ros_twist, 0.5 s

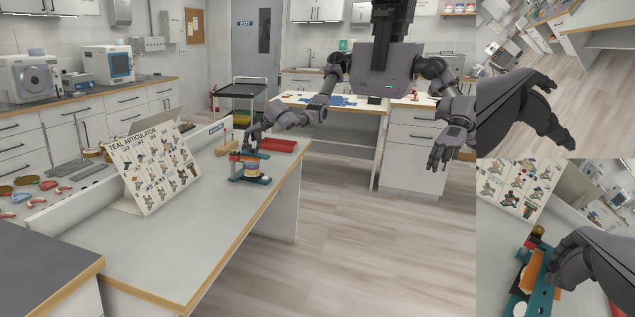R 633 -336 156, 0 -1 -100, 3 -100 1, 24, tips 16 27 124, 22 66 125, 5 66 126, -12 42 56, -28 40 51. L 470 360 214, 0 0 -100, -98 18 0, 96, tips 15 10 124, 26 -103 125, 5 -104 125, -11 -40 66, -27 -37 59. Base. Camera 1729 465 650, -72 -58 -37, -63 78 0

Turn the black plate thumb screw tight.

right_twist: {linear: {x: -0.001, y: 0.001, z: 0.000}, angular: {x: 0.00, y: 0.00, z: 2.07}}
right_gripper: {position: 0.030}
right_thumb: {thumb_x: 0.001, thumb_y: -0.007, thumb_z: 0.000}
right_index: {index_x: 0.001, index_y: 0.005, index_z: 0.001}
right_middle: {middle_x: 0.000, middle_y: 0.007, middle_z: 0.001}
right_ring: {ring_x: 0.000, ring_y: 0.000, ring_z: 0.000}
right_little: {little_x: 0.000, little_y: 0.000, little_z: 0.000}
left_twist: {linear: {x: 0.000, y: 0.000, z: 0.000}, angular: {x: 0.00, y: 0.00, z: 0.00}}
left_gripper: {position: 0.096}
left_thumb: {thumb_x: 0.000, thumb_y: 0.000, thumb_z: 0.000}
left_index: {index_x: 0.000, index_y: 0.000, index_z: 0.000}
left_middle: {middle_x: 0.000, middle_y: 0.000, middle_z: 0.000}
left_ring: {ring_x: 0.000, ring_y: 0.000, ring_z: 0.000}
left_little: {little_x: 0.000, little_y: 0.000, little_z: 0.000}
cmd_vel: {linear: {x: 0.000, y: 0.000}, angular: {z: 0.000}}
